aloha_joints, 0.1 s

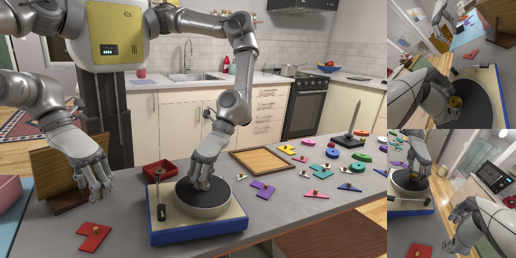R joints 42 73 -56 107 -123 44 -148, 580 -299 182, 0 0 -100, 94 34 0, 49, tips 13 18 134, 25 83 135, 7 83 135, -11 84 131. L joints 84 30 -122 73 -8 17 93, 651 -19 121, 0 1 -100, -19 98 1, 35, tips 14 -24 134, 25 -75 135, 7 -76 135, -11 -75 132. Torso joints 846. Camera 1049 -419 504, -69 62 -37, 66 75 3
[1.458, 0.527, -2.137, 1.277, -0.133, 0.290, 1.623, 0.34, 0.014, -0.024, 0.134, 0.025, -0.075, 0.135, 0.007, -0.076, 0.135, -0.011, -0.075, 0.132, 0.735, 1.281, -0.985, 1.866, -2.147, 0.764, -2.590, 0.47, 0.013, 0.018, 0.134, 0.025, 0.083, 0.135, 0.007, 0.083, 0.135, -0.011, 0.084, 0.131, 0.846]

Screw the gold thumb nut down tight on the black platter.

[1.528, 0.532, -2.228, 1.494, -0.015, -0.160, 1.939, 0.34, 0.014, -0.024, 0.134, 0.025, -0.075, 0.135, 0.007, -0.076, 0.135, -0.011, -0.076, 0.132, 0.734, 1.281, -0.985, 1.863, -2.146, 0.762, -2.593, 0.47, 0.013, 0.018, 0.134, 0.025, 0.083, 0.135, 0.007, 0.083, 0.135, -0.011, 0.084, 0.131, 0.846]
